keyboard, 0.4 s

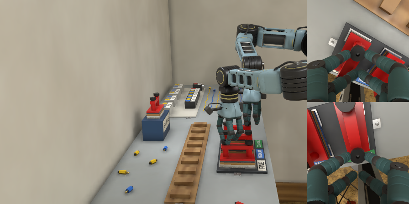R 352 492 1598, 0 100 0, 38 0 93, 20, tips 19 -18 131, 19 18 131, -19 9 128, -19 -9 128. L 234 493 1411, 0 100 0, -30 0 95, 20, tips 19 18 130, 19 -19 131, -19 -5 126, -19 6 127. Base. Camera 596, -2 24 97, 100 6 0

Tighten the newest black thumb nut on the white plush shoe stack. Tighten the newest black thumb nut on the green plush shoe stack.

R> a13 s9 e48 x15 middle 0 1 0 ring 0 1 0 L> a5 s15 e47 x15 thumb 0 2 1 index 0 -2 1 middle 0 -3 2 ring 0 3 1
